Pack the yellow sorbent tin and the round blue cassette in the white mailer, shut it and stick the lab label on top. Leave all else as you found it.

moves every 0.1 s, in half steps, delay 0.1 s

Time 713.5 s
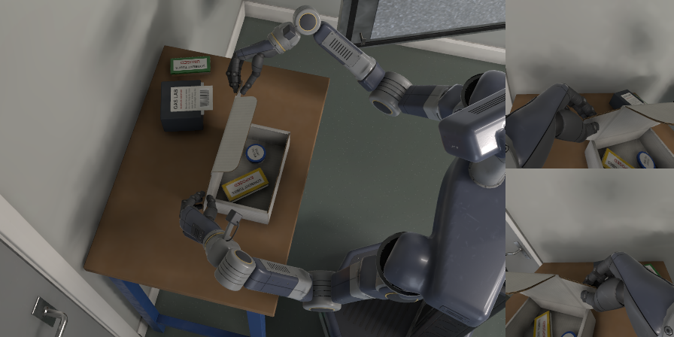C566 R488860464472559424404490527001t515538625i521555626m504554626r487555621l472555609e587875468 L468860389513559580597510477002t515462625i521447626m504444626r487447623l472446609e538892341

Rt501509497i500492498m500498498r500492500l500494500 Lt500499499i500502499m500505500
Rt502516493i499489497m501496497r500498499 Lt500492497i499506498m500501499r501503499l500504500
Rt502521492i499489496m501495498r501497499 Lt501483495i499509497m500501499r500502499
Rr501496498 Lt502477492i499512496m500503498r500502499
Ri499489495r501497499 Lt502477491i499513495m500504498r500503498
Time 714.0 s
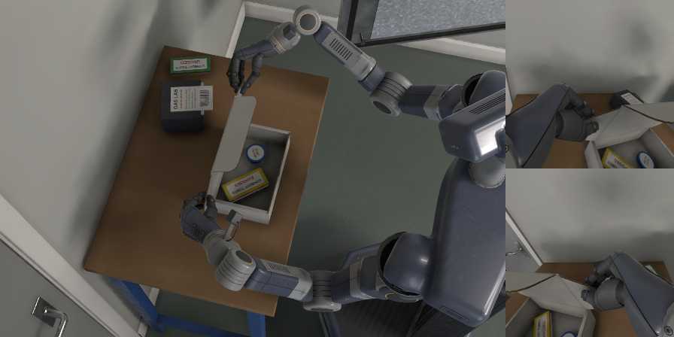C566 R488860464472559424404490527000t515540624i521552626m505553625r487552622l472549609e587875468 L468860389513559580597510477000t515460625i521448626m504447625r487447622l472451609e538892341

R507500496501512502500e516514498 L506500498501488502500
R513502494499526504500 L512500499503474503500i498514494
R519502493499532504500 L520502497503468503500
R516502491499532504500 L520502499503468505500
R514502490497534505500 L516502500505466503500
